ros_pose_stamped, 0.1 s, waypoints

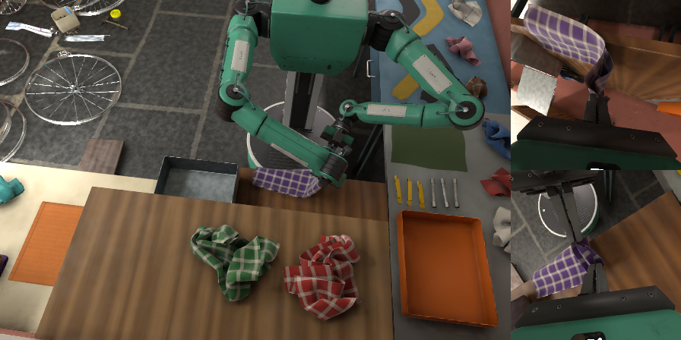R 561 93 124, -31 2 -95, 36 93 -10, 3. L 483 92 117, 83 -36 -43, 30 93 -20, 3. Base. Camera 1162 -67 1277, -46 -7 -88, -13 99 -1
right_pose: {position: {x: 0.5614, y: 0.0930, z: 0.1241}, orientation: {x: -0.188, y: -0.970, z: 0.021, w: 0.155}}
right_gripper: {position: 0.0029}
left_pose: {position: {x: 0.4829, y: 0.0918, z: 0.1172}, orientation: {x: 0.077, y: 0.841, z: -0.167, w: 0.509}}
left_gripper: {position: 0.0027}
base: {forward: 0.0000, left: 0.0000, turn_left: 0.000}

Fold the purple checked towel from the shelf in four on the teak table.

right_pose: {position: {x: 0.5653, y: 0.0614, z: 0.1298}, orientation: {x: -0.097, y: -0.982, z: 0.009, w: 0.163}}
right_gripper: {position: 0.0034}
left_pose: {position: {x: 0.4828, y: 0.0594, z: 0.1238}, orientation: {x: 0.179, y: 0.833, z: -0.117, w: 0.511}}
left_gripper: {position: 0.0046}
base: {forward: -0.0001, left: -0.0001, turn_left: 0.000}
